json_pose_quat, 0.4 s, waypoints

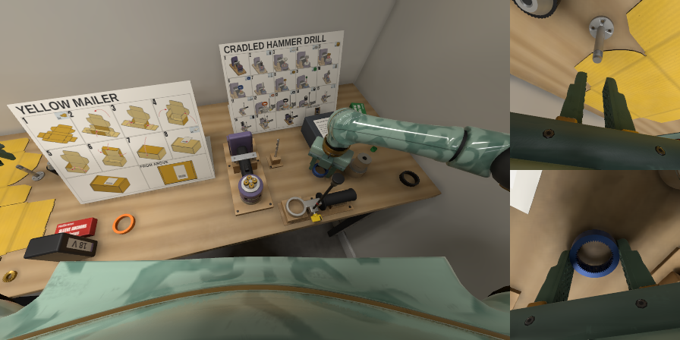R 433 -225 20, 1 0 -100, -54 -84 0, 50. L 430 741 104, 32 28 -91, -67 74 -1, 20. Base. Camera 115 -1 556, 51 -1 -86, -1 -100 0
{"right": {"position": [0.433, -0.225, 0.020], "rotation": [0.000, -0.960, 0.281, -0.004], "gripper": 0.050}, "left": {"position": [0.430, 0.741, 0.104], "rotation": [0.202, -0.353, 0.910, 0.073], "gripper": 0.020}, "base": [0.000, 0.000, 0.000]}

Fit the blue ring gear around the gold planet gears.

{"right": {"position": [0.416, -0.183, 0.071], "rotation": [0.000, -0.933, 0.359, 0.000], "gripper": 0.040}, "left": {"position": [0.430, 0.741, 0.105], "rotation": [0.201, -0.353, 0.911, 0.071]}}
